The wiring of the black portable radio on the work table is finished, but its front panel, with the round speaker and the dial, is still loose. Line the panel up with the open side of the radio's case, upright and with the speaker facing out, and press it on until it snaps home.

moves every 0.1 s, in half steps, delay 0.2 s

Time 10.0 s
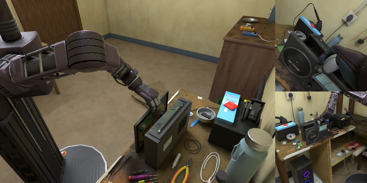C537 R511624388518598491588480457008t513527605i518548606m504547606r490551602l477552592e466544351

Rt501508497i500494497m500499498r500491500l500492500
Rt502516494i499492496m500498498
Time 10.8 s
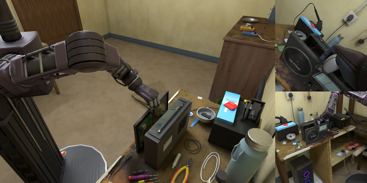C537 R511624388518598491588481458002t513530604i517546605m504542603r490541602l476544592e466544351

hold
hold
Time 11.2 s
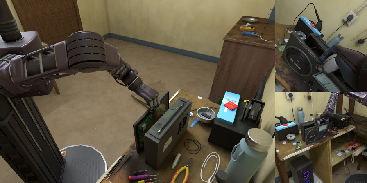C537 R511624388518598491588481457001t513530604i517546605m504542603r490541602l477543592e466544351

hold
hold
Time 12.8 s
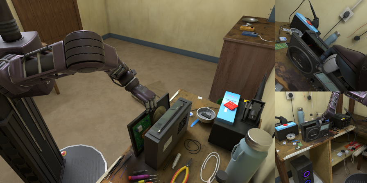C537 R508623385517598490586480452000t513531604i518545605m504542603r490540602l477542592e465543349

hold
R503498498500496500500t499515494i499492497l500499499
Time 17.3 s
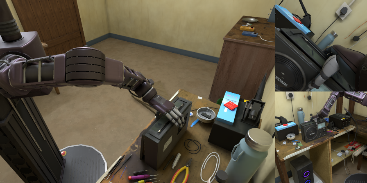C537 R526626370524596485580472448081t513485600i518591603m503594603r489594600l477590584e466550343

R495496504t500495498i500504500m500487500r500488500
R495496504499496498500t500495498i500504500m500492500r500493500l500495502
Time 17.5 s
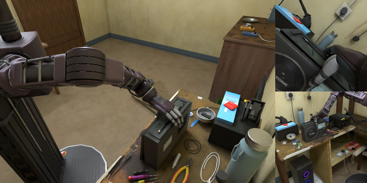C537 R526626371524596485580472448079t513491603i517580605m503584605r489584602l477581589e466550343

Rt500509502i500490501m500499500r500496500l500497502
R496498501500496500500t500530503i500477500m500498500
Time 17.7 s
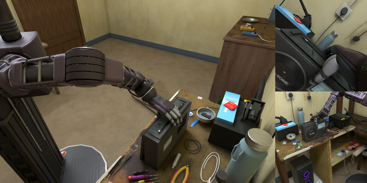C537 R526625371524596485581472448079t513489603i518584605m503577605r489578602l477580589e466550343

Rt502548498i500470498m500492500
Rt502549495i500473497m500491499l500496501
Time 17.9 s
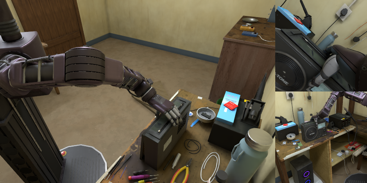C537 R525625371525596485581471450074t513491603i517579606m503577605r489576602l477578591e466550343

R498500501t502553492i499468494m500485497r500496500l500495502
Rt502554491r500491500
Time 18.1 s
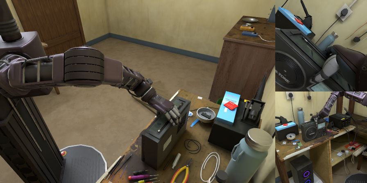C537 R525625371524596486582472450067t514495604i518575605m503574605r489576602l477577591e465550342

Rt502555491m500487498l500495501
Rl500496501
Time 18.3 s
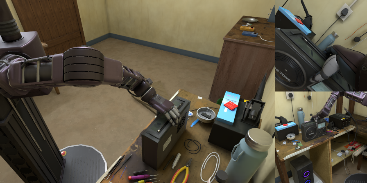C537 R525625371523596486582473450066t513495604i517574605m503573605r489574602l477576592e465549342

R500502500498500497500r501494499
hold
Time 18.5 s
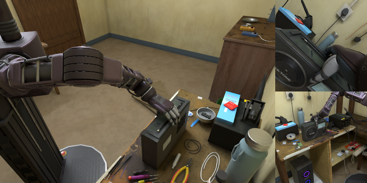C537 R525625371523596486583473450065t513495604i517573605m503572605r489572602l477574592e465549342

hold
Rr500494500
Rl499497501
Rt502545497i500476497m501491499r500495500l499498501
R502500499t500517502i500491500m500496500r500498500l500499500
R502498499t500499500i500501500m500501500r500501500l501500500
R502492499t500498500i500503500m500503500r500503500l500502499
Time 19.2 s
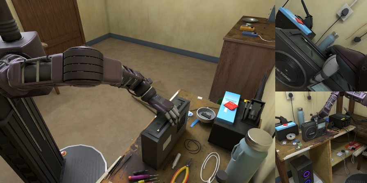C537 R525625371523596486583473450066t513494604i517573605m503572605r489572602l476575592e465549342

R500482500t500497500i500505500m500505500r500506500l500505498
R497462502t500490495i500518497m500522497r501519498l498517492
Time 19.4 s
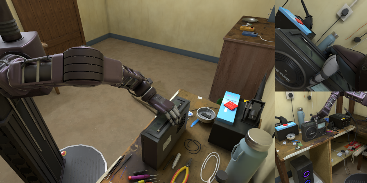C537 R525625370523596486582473450071t513491604i517575605m503574605r489573602l477575592e465549342

R495442504t500485491i501521495m500521496r501518497l499520489
R492426506t499489494i501514496m500515497r500516497l499515491
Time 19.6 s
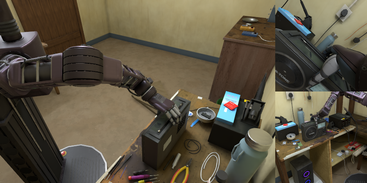C537 R525622371524596485582472450080t513488603i517581605m503580605r489580602l477579590e464548342

R487418509t498499499r500508498l500506496
R482410516t500505503
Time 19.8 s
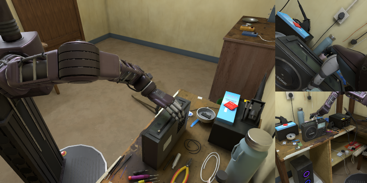C537 R525615371524596485582472451081t513478597i517595601m503595602r490592600l476592583e463544341

R477408519e472444498
R481434514t499503501
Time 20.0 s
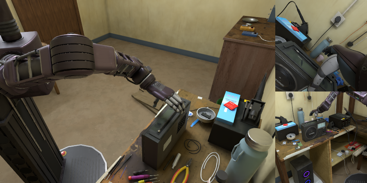C537 R524606372525596486582472450081t512480599i517595601m503595602r490596599l476594582e460539340

R489470508t500501500
hold
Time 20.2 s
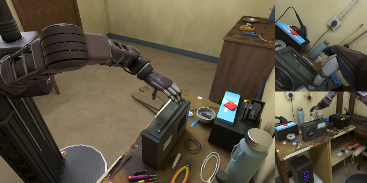C537 R521598374525596485582471450081t512483600i518595601m503595602r490596599l476593582e458534340

hold
hold
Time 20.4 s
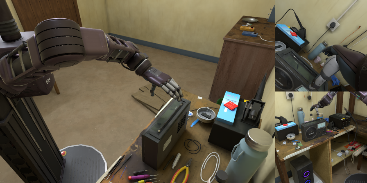C537 R521598374524596485582472451081t512483600i518595601m503595602r490596599l476593582e457534340

hold
hold
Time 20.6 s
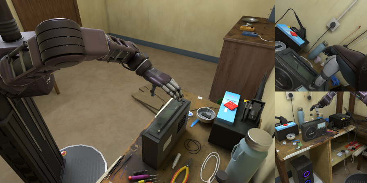C537 R521598374524596485582472450081t512483600i518595601m503595602r490596599l476593582e457534340

hold
hold
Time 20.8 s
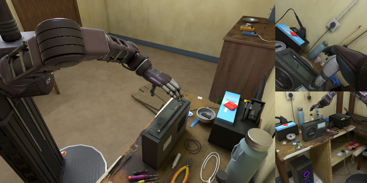C537 R521598374524596485582472450081t512483600i518595601m503595602r490596599l476593582e457534340

hold
hold
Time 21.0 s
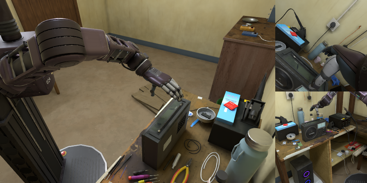C537 R521598374524596485582472450081t512483600i518595601m503595602r490596599l476593582e457534340

hold
hold
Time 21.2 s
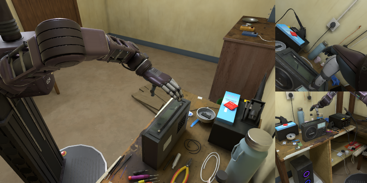C537 R521598374524596485582472450081t512483600i518595601m503595602r490596599l476593582e457534340

done
